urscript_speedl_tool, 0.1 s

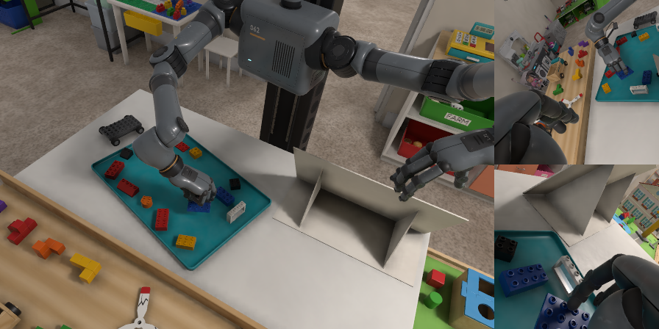R -73 771 585, 3 100 -1, 98 -3 -21, 20, tips 17 22 123, 26 72 125, 6 45 64, -14 43 56. L 372 446 404, 0 100 1, 100 0 4, 96, tips 17 13 122, 29 -106 123, 6 -107 125, -18 -107 121. Base. Camera 1607, 6 72 69, 100 -8 0

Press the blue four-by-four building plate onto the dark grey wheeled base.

speedl(in_tool([0.093, -0.174, -0.012, 0.00, 0.00, 0.32]), a=5) # right
rq_move(242) # right
set_thumb([0.000, 0.000, 0.000]) # right
set_index([0.000, 0.000, 0.000]) # right
set_middle([0.000, 0.000, 0.000]) # right
set_ring([0.000, 0.000, 0.000]) # right
speedl(in_tool([0.000, 0.000, 0.000, 0.00, 0.00, 0.00]), a=5) # left
rq_move(0) # left
set_thumb([0.000, 0.000, 0.000]) # left
set_index([0.000, 0.000, 0.000]) # left
set_middle([0.000, 0.000, 0.000]) # left
set_ring([0.000, 0.000, 0.000]) # left
set_base([0.000, 0.000, 0.00])
